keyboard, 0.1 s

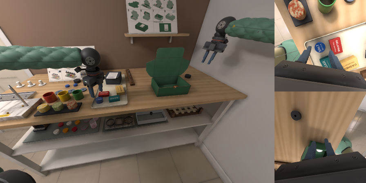R 493 195 658, -12 99 -1, 57 6 -82, 29. L -245 319 455, -13 99 6, 37 0 93, 59. Base. Camera 1238, 0 57 82, 100 0 0

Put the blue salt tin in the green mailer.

L> f10 s1
